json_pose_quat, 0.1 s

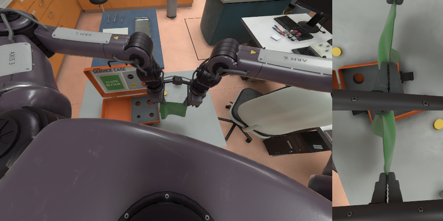R 397 7 1004, -5 20 -98, 97 24 0, 3. L 371 120 1005, 5 -21 -98, -97 -24 0, 2. Base. Head 18 65. Camera 114 20 1497, 39 13 -91, 31 -95 0
{"right": {"position": [0.397, 0.007, 1.004], "rotation": [0.082, -0.614, -0.782, -0.064], "gripper": 0.003}, "left": {"position": [0.371, 0.120, 1.005], "rotation": [0.067, 0.782, -0.613, 0.083], "gripper": 0.002}, "base": [0.000, 0.000, 0.000], "head": [0.316, 1.138]}

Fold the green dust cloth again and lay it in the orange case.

{"right": {"position": [0.396, 0.007, 1.004], "gripper": 0.002}, "left": {"position": [0.369, 0.119, 1.004], "gripper": 0.000}}
